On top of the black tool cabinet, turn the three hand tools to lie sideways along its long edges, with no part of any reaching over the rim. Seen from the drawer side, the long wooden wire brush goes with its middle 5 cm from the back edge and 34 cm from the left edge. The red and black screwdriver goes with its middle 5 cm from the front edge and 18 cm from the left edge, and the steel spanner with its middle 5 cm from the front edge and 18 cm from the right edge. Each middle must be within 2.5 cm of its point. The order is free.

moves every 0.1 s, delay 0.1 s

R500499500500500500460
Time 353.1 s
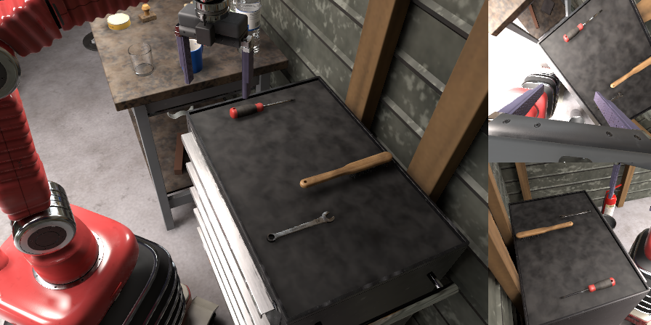C548 R484641430500600500592500462128

R500501502500501500460
R502505506500503500460
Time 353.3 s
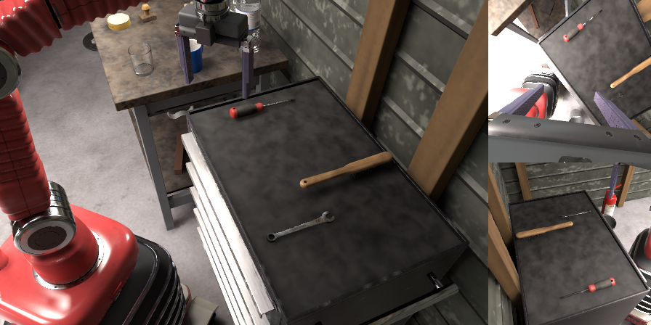C548 R484641430500600500592500462128

R504512512500507500500
R506519520500511500500
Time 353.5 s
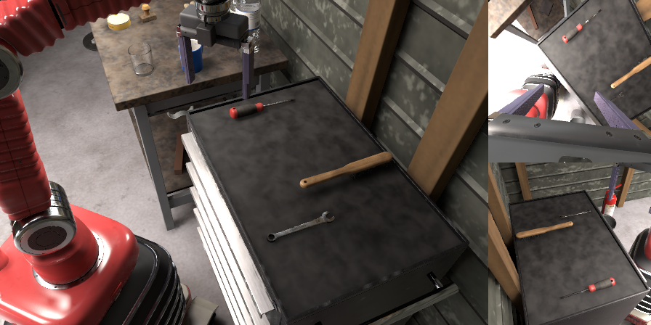C548 R485643432499600500591500459126

R509527528500514500460
R511533534501516500460
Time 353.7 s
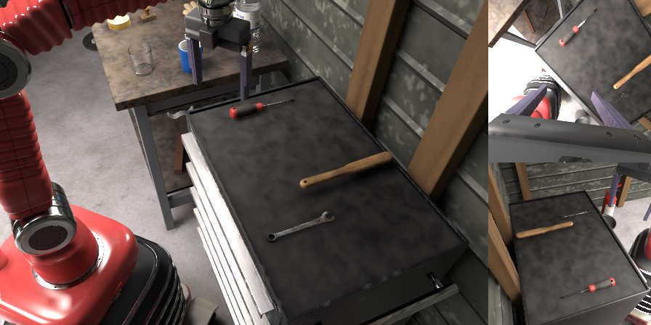C548 R486648437499600499587500450108

R511536537501518500460
R511537537501518499460
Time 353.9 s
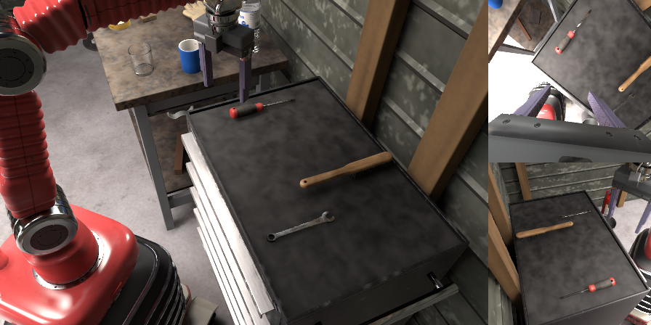C548 R489656445499600500580500439090

R512538538500518499468
R512537538501518500500
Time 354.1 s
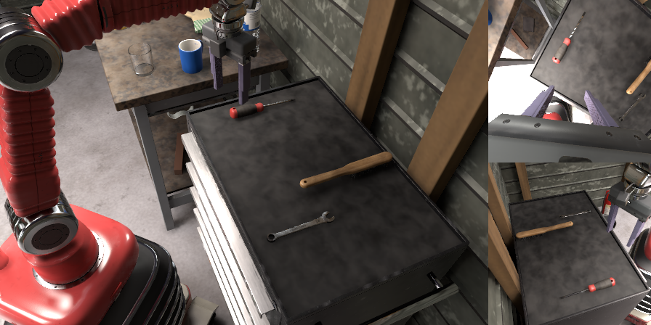C548 R491665453500600500570500429072

R512537538501518500500
R512536537501518499500
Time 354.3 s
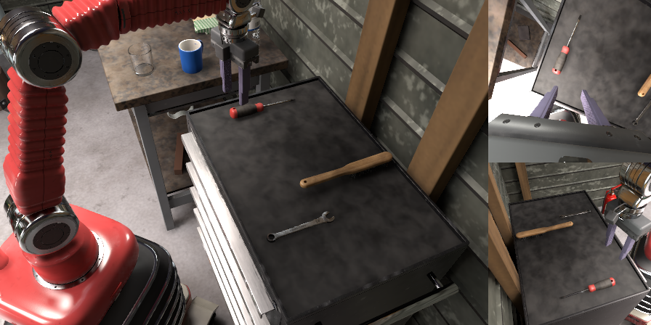C548 R494673461499600499560500420055

R510534534501517499500
R509528529501515500500
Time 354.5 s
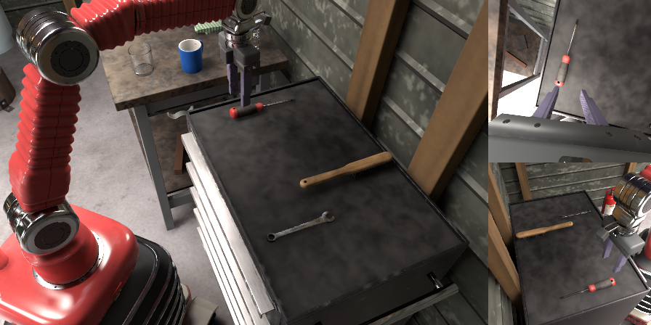C548 R496682469500600499548499412054

R507520521501511500500
R505513513501507499500
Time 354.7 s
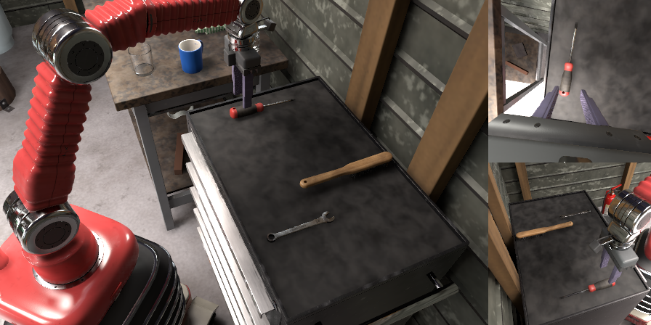C548 R498688475499600499539500408054

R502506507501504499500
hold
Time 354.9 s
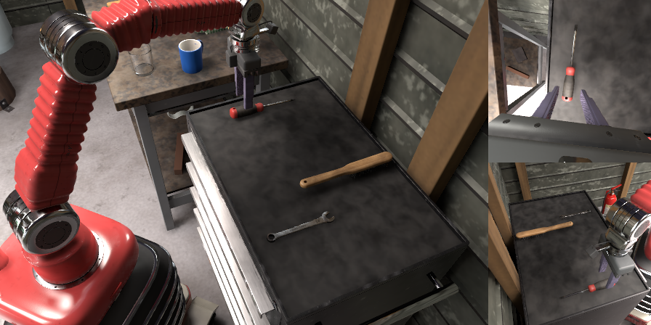C548 R499690478500600500535500406054

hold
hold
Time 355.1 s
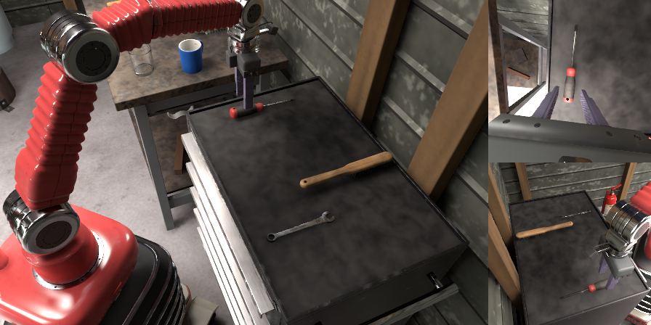C548 R499690478500600500534500406054

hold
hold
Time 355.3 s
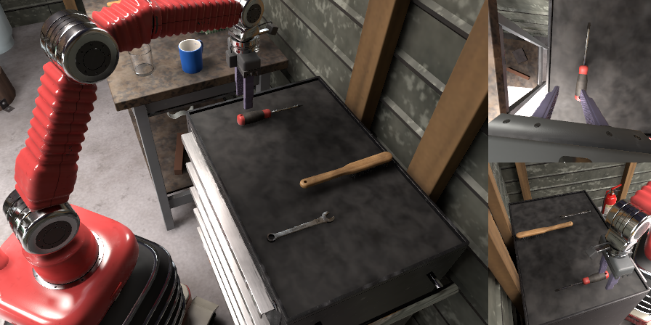C548 R499690478500600500534500406054

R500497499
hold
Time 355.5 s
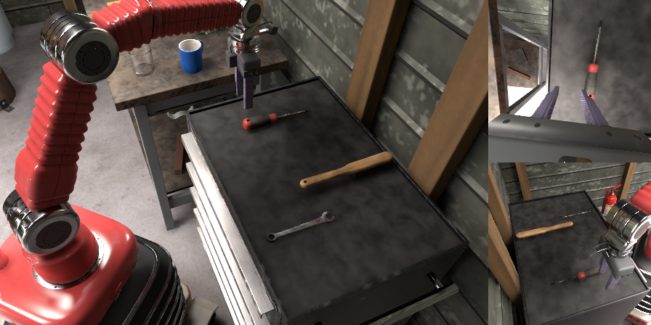C548 R499690478500600500534500406054

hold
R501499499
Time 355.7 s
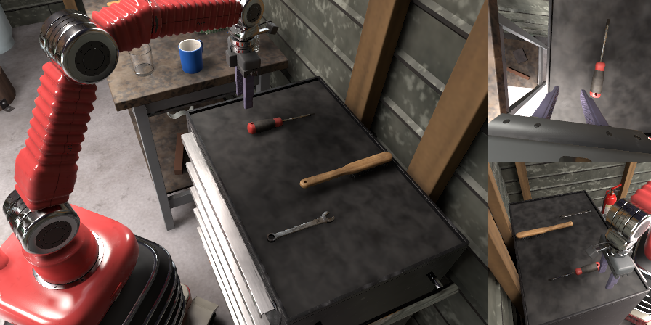C548 R499690478500600500534500406054

R506497493
R512496484
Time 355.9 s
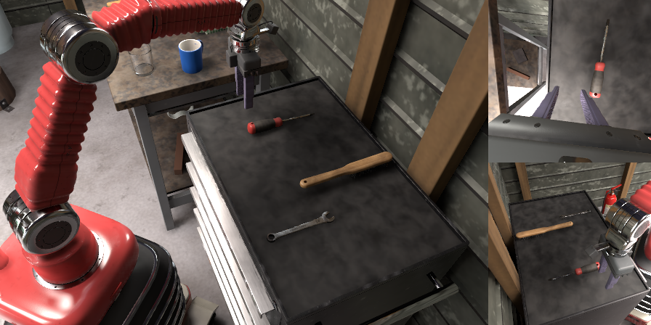C548 R499690477500600500534500406054

R521498473
R528502467499501500500
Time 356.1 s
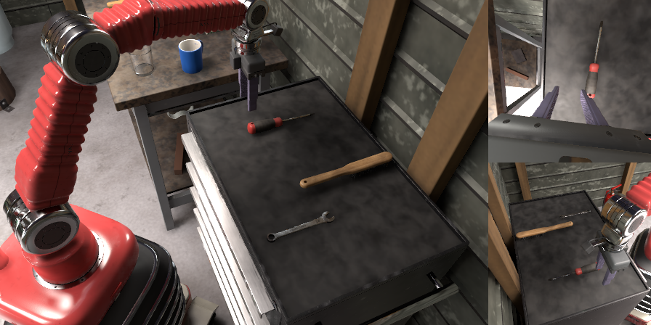C548 R503689473500600500534500406054

R525503471
R517501480
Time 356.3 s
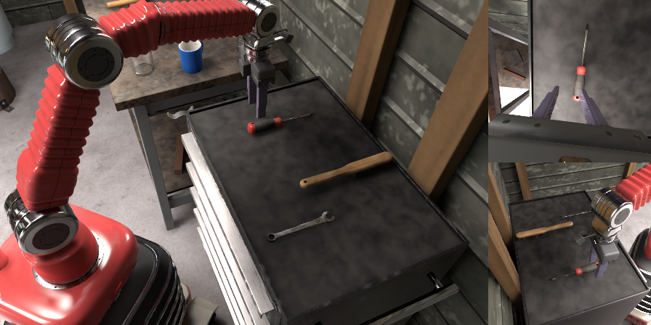C548 R509690466500600500533500406054

R508500489500500500500
hold
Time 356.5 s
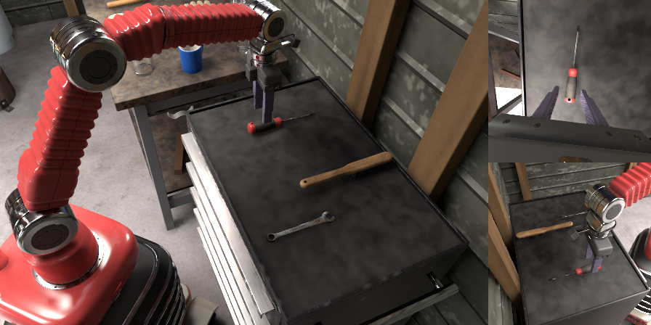C548 R512690462500600500533500406054

R500499500
hold
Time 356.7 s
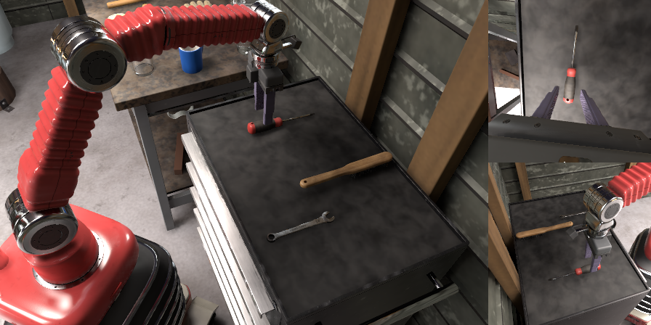C548 R512690462500600500533500406054

hold
hold
R501507500500499500500
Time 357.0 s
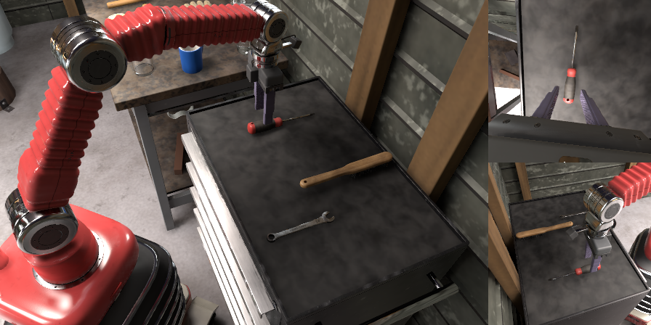C548 R512690462500600500533500406054

R501516500500498500500
R501522500
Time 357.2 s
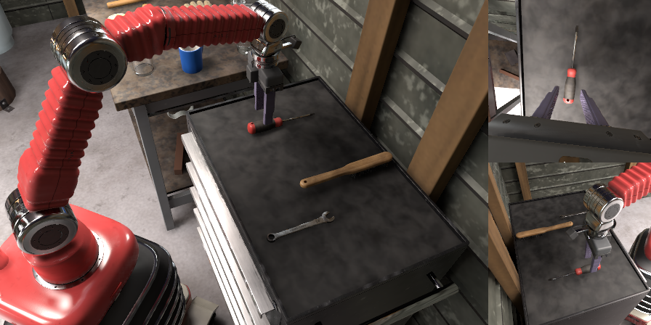C548 R512692462500600500534500406054

R500523499500499500484
R500518499
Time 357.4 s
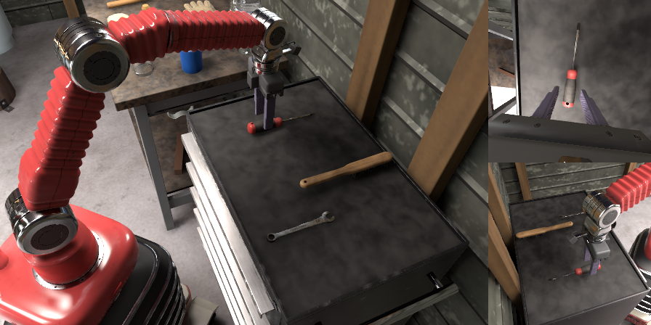C548 R512697462500600500535500406054

R500512500
R500505500
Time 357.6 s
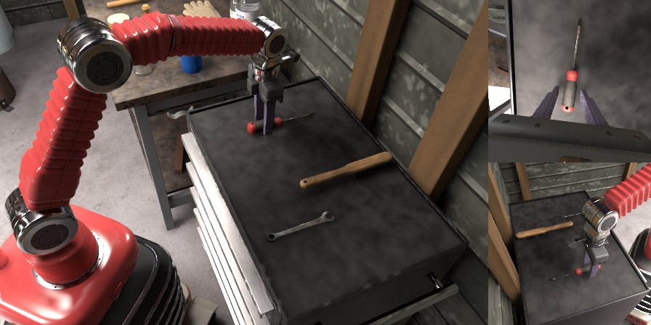C548 R512701462500600500536500407054

hold
hold
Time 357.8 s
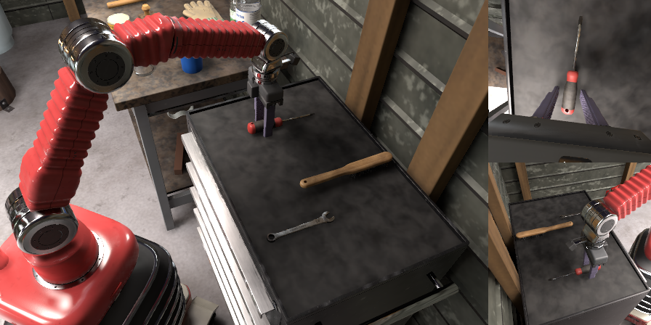C548 R512703462500600500536500407049

R500499500500500500460
hold
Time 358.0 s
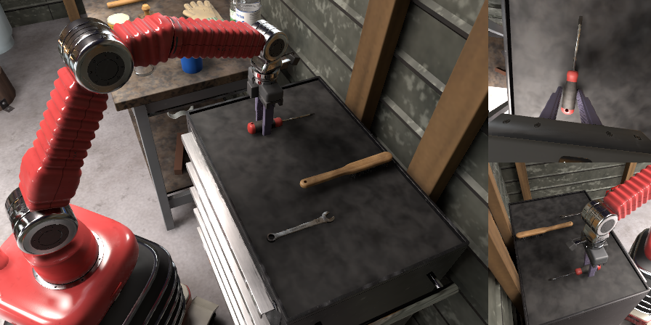C548 R512703462500600500536500407038

hold
hold
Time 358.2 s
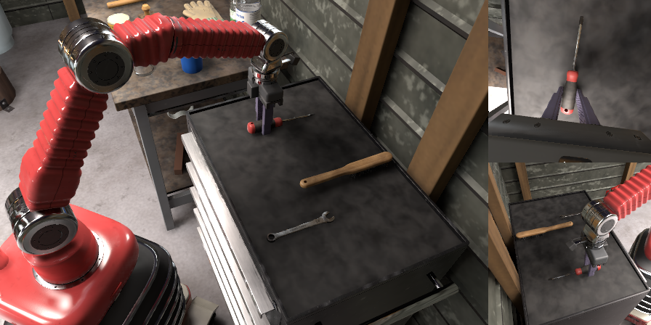C548 R512703462500600499536500407033

R500498500
R500492500
R500485500
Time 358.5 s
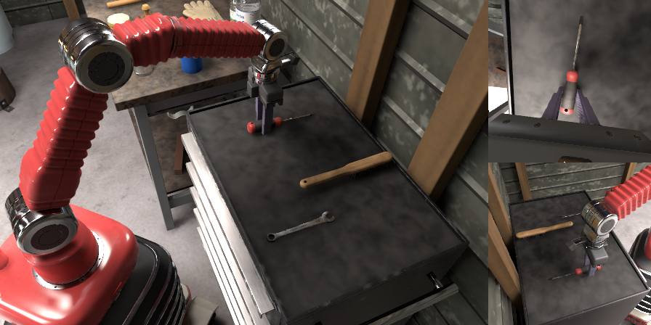C548 R512703462500600499536500407033

R500479499
R500477499
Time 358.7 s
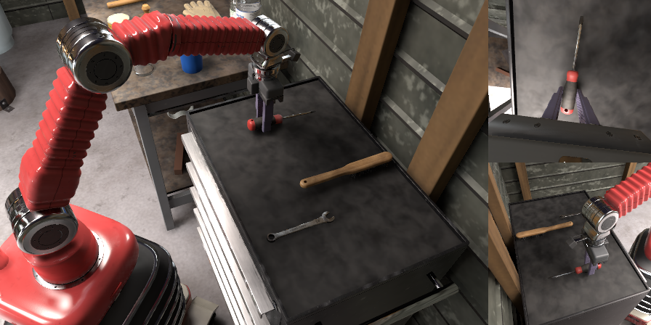C548 R512699462500600500536500407033

R500484499
hold
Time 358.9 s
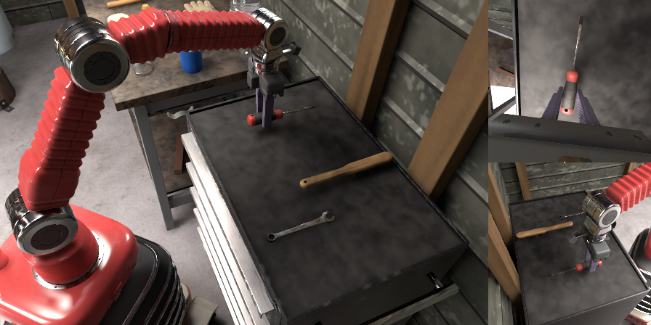C548 R512694462500600500536500407033

hold
hold
hold
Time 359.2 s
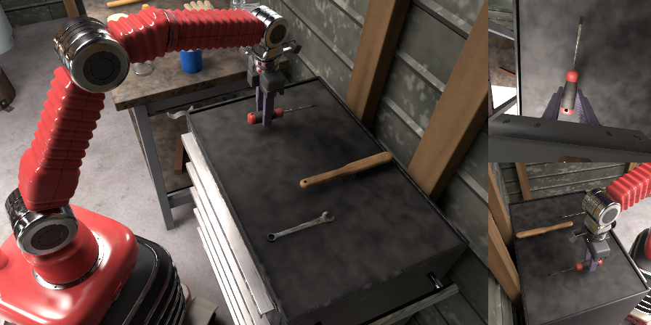C548 R513694462500600500536500407033

R498499500501503500500
R496499500501506500500
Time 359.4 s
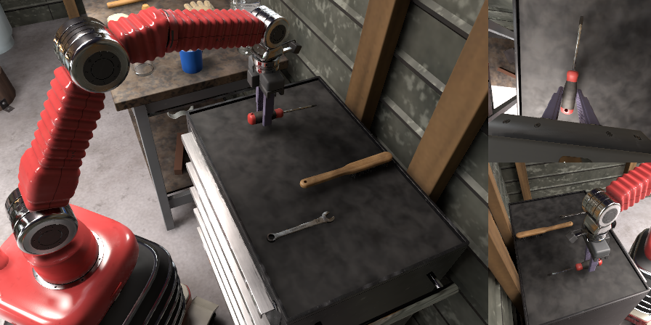C548 R512694462500600500535500406033

R493498499500511499500
R490498498500515499500
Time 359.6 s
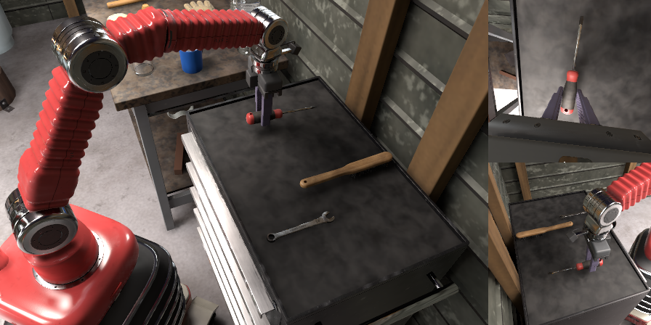C548 R511694462500600500529500404033

R486498497500517500500
R484498497500519500500
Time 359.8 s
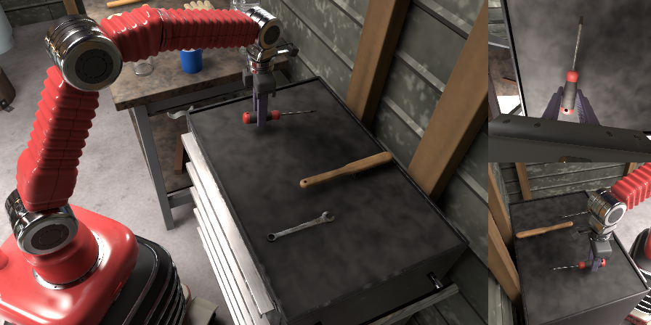C548 R509694461500600500517500401033

R483499497500519500500
R483499497500519500500
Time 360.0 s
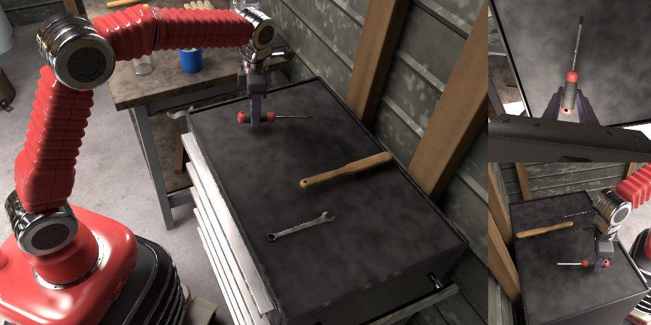C548 R505694461500600500502500400033

R483499497500519501500
R483498497501519500500
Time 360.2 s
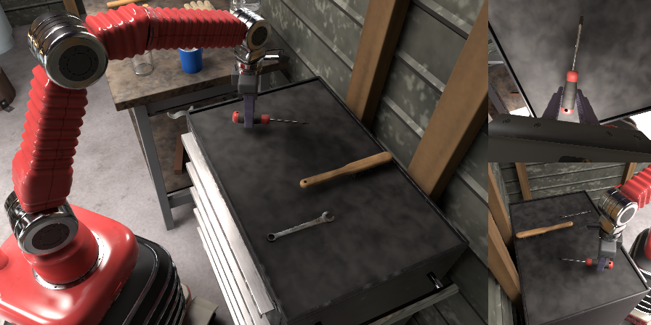C548 R502694460500600500488500401033

R483499497501519500500
R483498497500519500500
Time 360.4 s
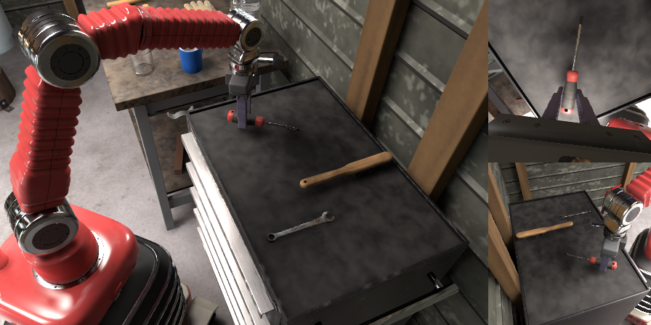C548 R498694460500600500474500404033

R483499497500520500500
R484498497500520500500
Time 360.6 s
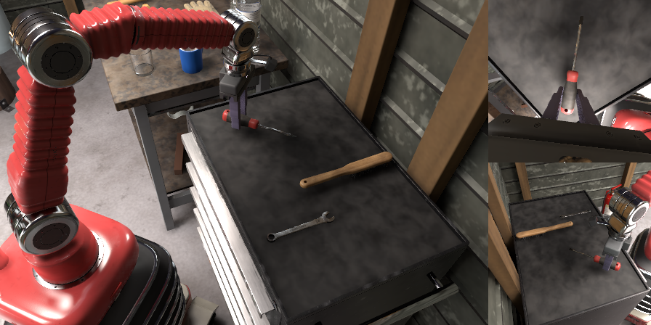C548 R494694459500600500460500409033

R484499497500519501500
R483499497500519500500
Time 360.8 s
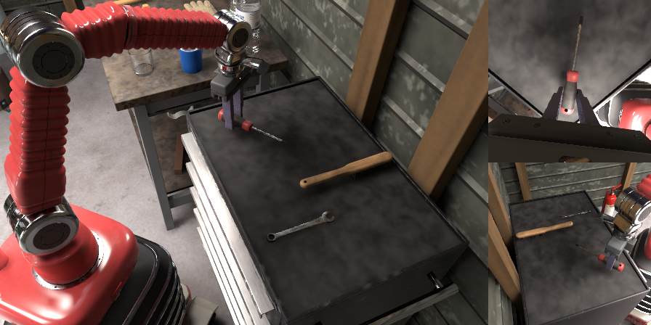C548 R491694458500600500446500416033

R483499497500519500500
R483500497500519500500
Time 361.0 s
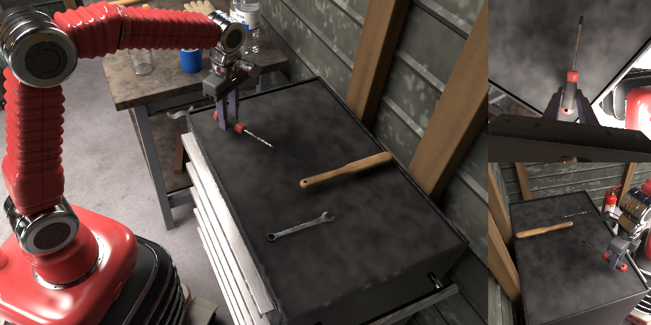C548 R487694458501600500434500425033

R484505497500519500500
R485509498500519500500
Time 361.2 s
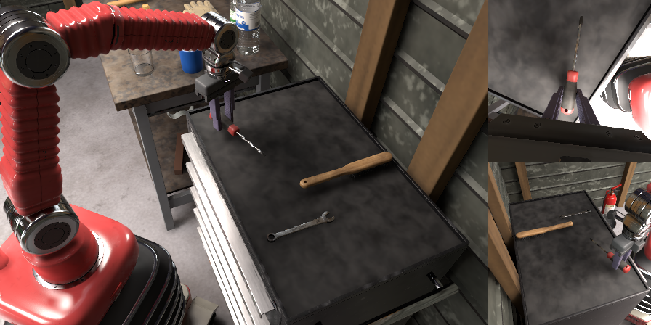C548 R483695457501600500424500435033

R488512498500518500500
R491512498500517500500
